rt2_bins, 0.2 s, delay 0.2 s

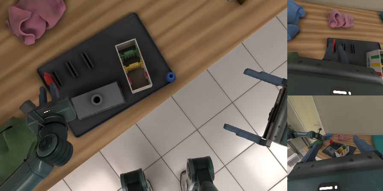R 418 -151 326, 54 84 -7, 84 -54 2, 110. L 545 286 123, 74 14 -66, 19 -98 1, 18. Base. Camera 431 53 968, 6 -2 -100, -20 -98 1

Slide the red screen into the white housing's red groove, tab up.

0 128 128 128 128 128 128 0 129 128 127 128 128 128 213 128 128 128
